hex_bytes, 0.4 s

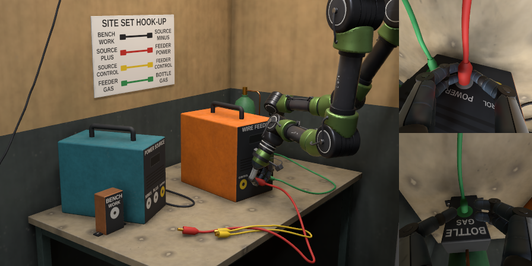R 320 623 2287, -19 98 10, -59 -3 -81, 27, tips 0 -23 130, 12 22 130, -12 22 130. L 226 643 1889, -4 91 42, -73 25 -63, 16, tips 0 16 143, 12 -17 146, -12 -18 145. Base. Camera 712, 0 24 97, 100 0 0

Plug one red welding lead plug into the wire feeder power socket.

7F9801808800800800C868008008008008008008008008008608087E1800800800FC78008008008008008008008008007FF8007FF
